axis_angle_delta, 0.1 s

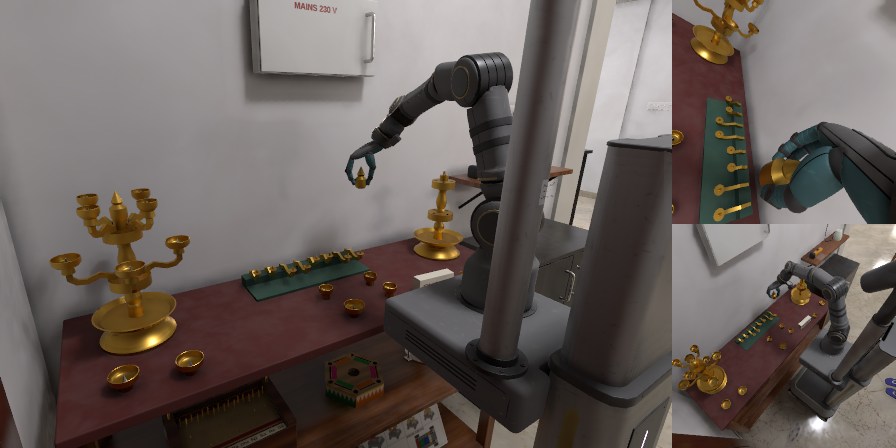R 518 3 292, 2 -2 -100, 73 68 0, 25, tips 13 20 104, 21 57 105, 5 58 105. Base. Camera -350 631 523, 80 -51 -32, -53 -85 1

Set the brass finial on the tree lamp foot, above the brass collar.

position: 0.7 -6.9 2.5; rotation: 0.01 -0.02 1.00 11.7; gripper: 1.0; thumb: 0.2 1.9 -0.6; index: -0.2 -0.9 -0.3; middle: -0.1 -0.9 -0.3
base: 0.0 0.0 0.0
